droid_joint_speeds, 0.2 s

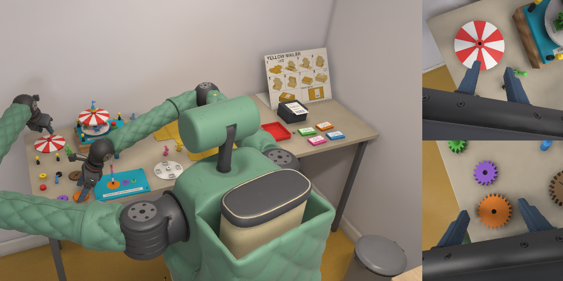R joints 92 12 -101 110 -107 55 31, 615 267 32, 14 45 -88, 96 -29 0, 82. L joints 86 49 -82 86 90 -66 -8, 957 288 126, 34 -33 -88, -70 -71 0, 40. Torso joints 534. Camera -625 568 1155, 65 -49 -58, -56 -83 6

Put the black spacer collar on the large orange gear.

[-0.06, -0.01, -0.04, -0.03, -0.07, -0.03, 0.00, 0.25, 0.16, 0.03, -0.17, 0.24, -0.25, -0.47, 0.85, 0.64, 0.000]
